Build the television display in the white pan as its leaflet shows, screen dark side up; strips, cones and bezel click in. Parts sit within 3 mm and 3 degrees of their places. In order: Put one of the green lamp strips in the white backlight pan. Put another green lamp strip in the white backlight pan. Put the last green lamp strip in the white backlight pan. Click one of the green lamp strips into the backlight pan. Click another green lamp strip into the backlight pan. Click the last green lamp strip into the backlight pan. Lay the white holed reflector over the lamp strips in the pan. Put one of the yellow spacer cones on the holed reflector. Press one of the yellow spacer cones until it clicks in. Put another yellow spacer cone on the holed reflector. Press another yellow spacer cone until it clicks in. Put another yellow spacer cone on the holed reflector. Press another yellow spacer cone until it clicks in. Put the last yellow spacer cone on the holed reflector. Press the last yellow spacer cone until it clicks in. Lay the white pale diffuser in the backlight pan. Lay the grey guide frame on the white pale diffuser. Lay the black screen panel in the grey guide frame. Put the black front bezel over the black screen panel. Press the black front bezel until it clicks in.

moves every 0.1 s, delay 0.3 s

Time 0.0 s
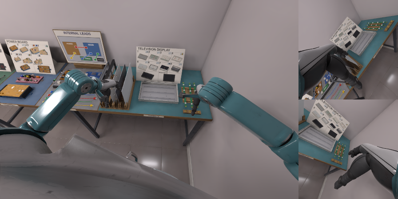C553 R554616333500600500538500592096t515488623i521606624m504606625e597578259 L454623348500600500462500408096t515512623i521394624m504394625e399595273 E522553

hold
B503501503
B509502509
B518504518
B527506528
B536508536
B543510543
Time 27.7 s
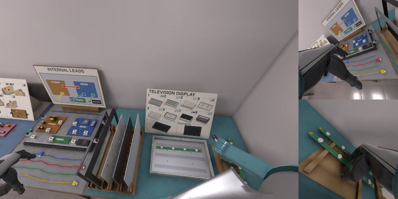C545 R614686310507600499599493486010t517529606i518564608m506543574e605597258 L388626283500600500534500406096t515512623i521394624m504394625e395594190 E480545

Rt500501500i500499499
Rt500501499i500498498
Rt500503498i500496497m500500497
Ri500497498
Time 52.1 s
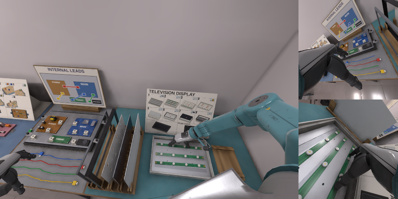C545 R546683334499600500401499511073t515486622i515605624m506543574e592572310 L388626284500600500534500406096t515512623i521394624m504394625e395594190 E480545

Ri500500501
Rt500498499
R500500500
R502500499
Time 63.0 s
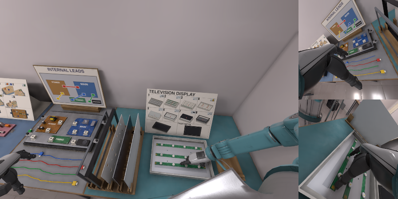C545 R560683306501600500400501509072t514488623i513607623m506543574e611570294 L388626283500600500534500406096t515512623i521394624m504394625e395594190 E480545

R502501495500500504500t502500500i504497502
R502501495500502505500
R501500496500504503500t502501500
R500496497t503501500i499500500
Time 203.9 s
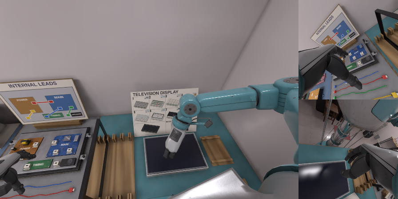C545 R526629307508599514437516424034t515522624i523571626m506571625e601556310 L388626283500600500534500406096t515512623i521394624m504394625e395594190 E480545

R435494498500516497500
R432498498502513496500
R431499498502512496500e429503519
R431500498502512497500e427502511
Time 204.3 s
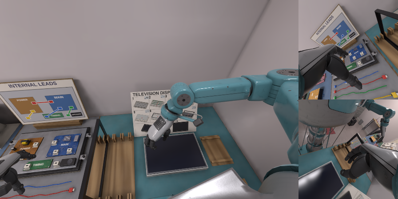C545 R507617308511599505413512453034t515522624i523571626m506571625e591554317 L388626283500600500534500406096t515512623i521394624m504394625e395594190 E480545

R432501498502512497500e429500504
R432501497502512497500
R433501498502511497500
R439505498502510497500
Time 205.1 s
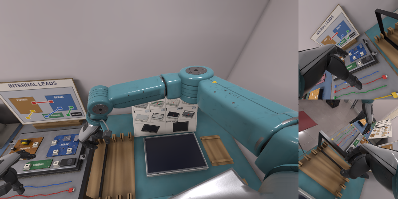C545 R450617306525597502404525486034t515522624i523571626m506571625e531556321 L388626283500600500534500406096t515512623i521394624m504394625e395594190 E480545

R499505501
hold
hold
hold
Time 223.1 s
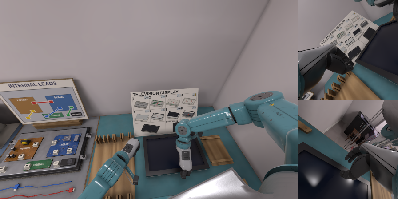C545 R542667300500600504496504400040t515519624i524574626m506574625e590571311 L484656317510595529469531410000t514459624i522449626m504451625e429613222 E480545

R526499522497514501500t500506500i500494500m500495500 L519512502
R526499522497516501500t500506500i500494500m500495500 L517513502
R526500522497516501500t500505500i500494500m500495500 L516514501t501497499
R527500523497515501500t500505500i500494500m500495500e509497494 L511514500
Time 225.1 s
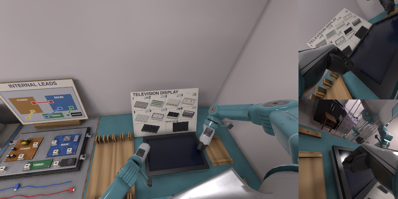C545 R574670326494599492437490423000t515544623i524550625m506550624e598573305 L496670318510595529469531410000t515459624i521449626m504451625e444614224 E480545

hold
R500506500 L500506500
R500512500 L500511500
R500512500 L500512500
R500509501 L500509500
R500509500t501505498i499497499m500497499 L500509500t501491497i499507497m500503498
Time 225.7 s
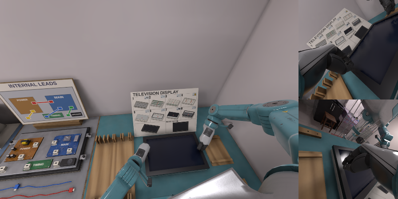C545 R574671326494599492437490423000t515542624i524550625m506551625e597574305 L496671318510595529469531410000t515459624i522449625m504451625e445614224 E480545

R500510499t501512495i498493497m500494497 L500511500t503477489i498517492m501508495e500500504
R499510499t502517493i497490496m500491496 Lt506465479i497526485m501513492e499500504
R499509498 Lt507465478i498526484
R499503498 L499501502i499527484e497500502
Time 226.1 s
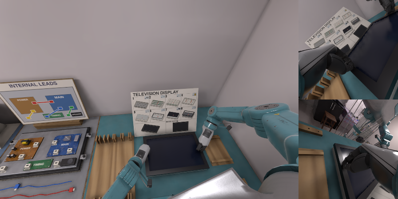C545 R574674327494599492437490423000t515544623i524551625m506551625e594578306 L497674319511595530469532411000t514457623i522449625m504451625e446614225 E480545

R499497498 L499494501i498526485e492501501
R499491498t501515493 L499489501e492500501
R500487499 L500487500t507467480i497526485e494500500
R500491499 L500491500e497499500
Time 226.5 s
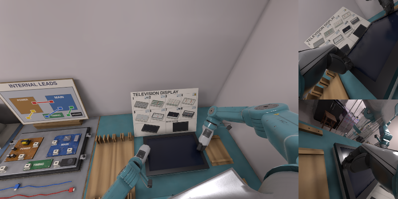C545 R574674327494599492437490423000t516545623i525550625m507549624e594577306 L497674318511595529468531410000t513453621i521451624m505452624e445614226 E480545

R500497500 L500497500e499500500
hold
hold
Rt501512495i497493497m499495497 Lt506470482i497523487m500511494
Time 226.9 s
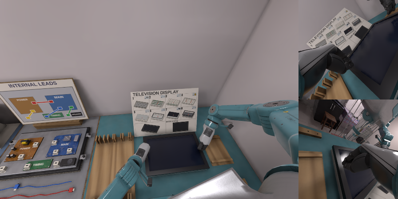C545 R574670326494599492437490423000t516545623i525550625m507549625e598574305 L496670319510595529469531410000t513453621i521452625m505451624e442614226 E480545

Rt500503498i498497499m499499499 Lt505477486i498518490m500508495
Rt500498500i499499500m499501500 Lt503484491i499513494m499506497
Lt501491494i500509496m497503498
Rm499501500 Lt502499498i504504499m499500500
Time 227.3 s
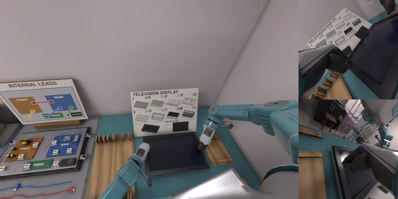C545 R574670326494599492437490423000t516545623i525550625m507549625e598573305 L496670318510595529469531410000t514453622i522452625m505451625e442614226 E480545

Lt502504500i506500500m499498501
R500498500i500499499 L500498500t500505501i501498501m499497502
R500490500t500492501i502509502m500508502 L500490500t499512502i501490503m499490503
R499481500t500477502i503522502m501518502 L499481499t500526503i502477504m498476503
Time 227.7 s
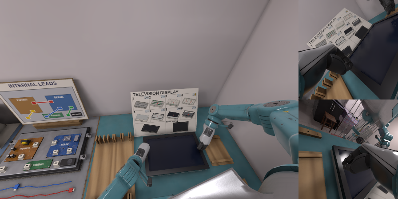C545 R574670326494599492437490423000t516542623i524551626m506550625e598573305 L496670318510595529469531410000t513454621i522450625m503451625e442614226 E480545

R497474498t500468501i500534501m501527501 L496474497t500533502i500470501m499467501
R494470496t500473500i499522499m501522500 L493469494t501526501i499474499m501476499
R488467493i498515498m500518499e517476496 L486468489i498484497m503486497
R483466492t500495500i498505498m500509499 L481469485
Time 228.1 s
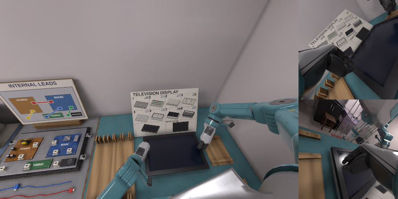C545 R574666326494599492437490423008t516535624i526558627m505558626e601570304 L496666318510595529469531410011t513466623i524440628m501440628e441614225 E480545

R481467490t500499500 L478470483t501501500i499498499
R481469490 L477470483i499500499
R485475492 L478471483e474495489
R490482495 L479473484m500501500e476494491
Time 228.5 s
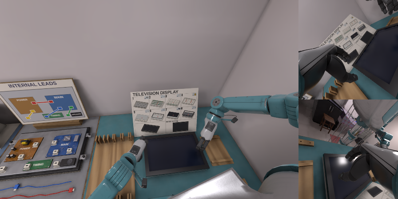C545 R569652323494600492437490423059t515509624i525583626m506583626e609560302 L491652314510595529468531410062t513492624i523415627m503415626e432614221 E480545

R494491497 L483478487t501499501i499501500e482495493
L489484491e488496495
R500500500 L494492496e494498498
L498498499e498499500
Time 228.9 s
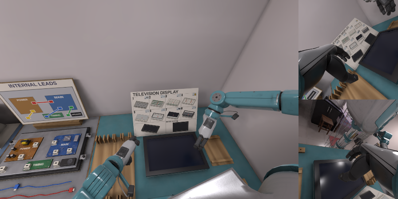C545 R563641320494600492437490423060t515510624i524584625m506584625e613555300 L481639306510595530469531410062t514492624i522415626m504415626e421612216 E480545

hold
hold
hold
hold
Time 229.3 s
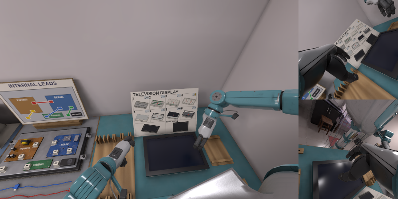C545 R562640319494599492437490423060t515510624i524584625m506584625e613555299 L478635304510595529469531410060t515491625i521416626m504415626e417611214 E480545

hold
hold
hold
hold
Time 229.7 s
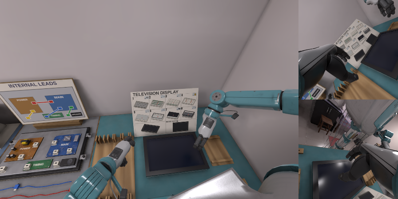C545 R562640319494599492437490423060t515510624i524584625m506584625e613555299 L478635304510595529469531410060t515491625i521416626m504415626e418611214 E480545

hold
hold
hold
hold
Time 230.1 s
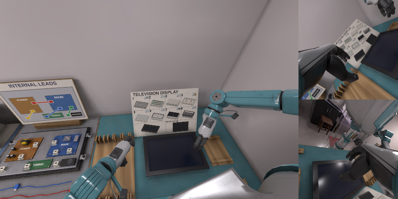C545 R562640319494599492437490423060t515510624i524584625m506584625e613555299 L478635304510595529469531410060t515491625i521416626m504415626e418611214 E480545

done
